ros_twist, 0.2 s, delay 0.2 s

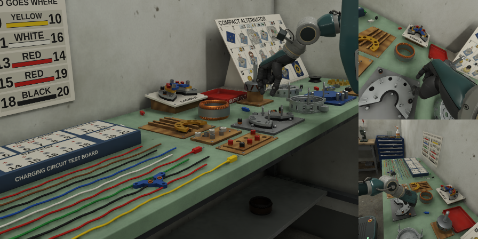R 526 -358 82, 2 20 -98, 99 -11 -1, 11, tips 15 28 124, 16 65 125, 6 43 74, -10 40 66, -21 39 60. Base. Camera -178 815 368, 66 -71 -27, -74 -67 -4

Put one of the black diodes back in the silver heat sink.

twist: {linear: {x: -0.005, y: -0.067, z: -0.040}, angular: {x: 0.67, y: -0.04, z: -0.03}}
gripper: {position: 0.012}
thumb: {thumb_x: 0.000, thumb_y: 0.000, thumb_z: 0.000}
index: {index_x: 0.000, index_y: 0.000, index_z: 0.000}
middle: {middle_x: 0.000, middle_y: 0.000, middle_z: 0.000}
ring: {ring_x: 0.000, ring_y: 0.000, ring_z: 0.000}
little: {little_x: 0.000, little_y: 0.000, little_z: 0.000}
cmd_vel: {linear: {x: 0.000, y: 0.000}, angular: {z: 0.00}}
